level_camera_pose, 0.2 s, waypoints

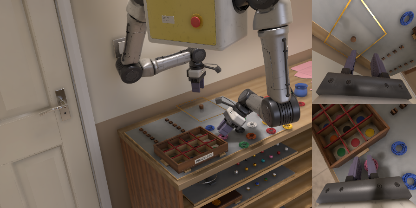R 199 808 1369, -68 73 -6, -9 0 100, 18. L 127 715 1637, 0 100 0, -45 0 -89, 40. Base. Camera 864, -5 43 90, 99 11 0
R550702592432573494491500600018 L532679659500600500455500411040 B500500500

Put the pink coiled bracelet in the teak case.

R550707593432573494491500600007
